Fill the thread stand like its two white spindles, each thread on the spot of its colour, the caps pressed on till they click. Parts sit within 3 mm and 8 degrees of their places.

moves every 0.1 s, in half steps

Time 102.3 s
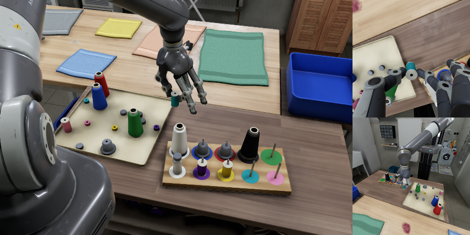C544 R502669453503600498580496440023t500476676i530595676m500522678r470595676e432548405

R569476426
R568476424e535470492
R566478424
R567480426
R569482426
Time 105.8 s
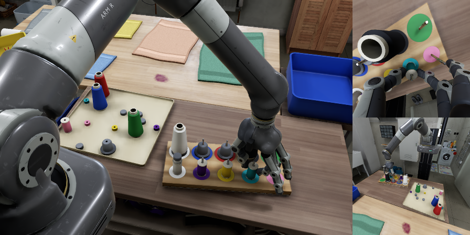C544 R558686392503600497580496440023t500476676i530595676m500522678r470595676e483550398

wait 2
Rt500506498m500491497
Rt500501500m500499500
Rt500498500m500501500
Rt500497500m500502500
Rm500502500
hold
Rt500499500i500505497r500505497
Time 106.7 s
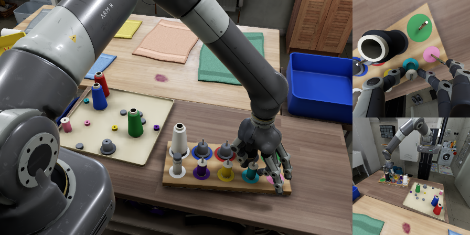C544 R558686392503600497580496440029t500473676i530595676m500525678r470595676e483550398

Rt500499500i500517491r500517491
R498492500t500494500i500520488m500505500r500520488
R496476501i500516490r500516489
R486458503t500493500i500512491m500506500r500512491
R471440507i500509493m500504500r500510492
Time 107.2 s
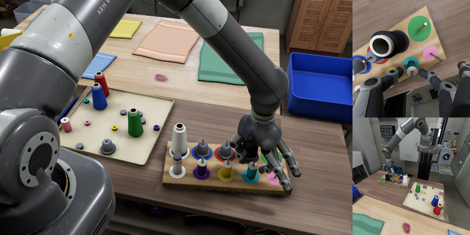C544 R556681392504600497580496440040t500467676i530617663m500530678r470617663e480546398

R452434514i500507495
R432436518t500499500i500504497
R417446522r500502498
R409456524
R405464525i500503497e410462495
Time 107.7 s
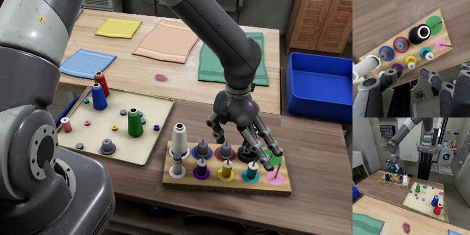C544 R537665397504600498580495440044t500465676i530621660m500533678r470624657e461530396

R403472525e410470493
R403478525
R404482527
R402488528
R399492526
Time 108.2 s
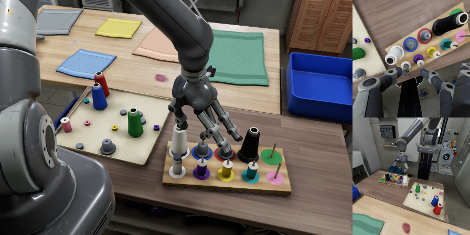C544 R511659404504600498580495440045t500465676i530622660m500533678r470625657e437522392

R399496526
R401500526
R402506528e424502481
R402508528e423506480
R402514528
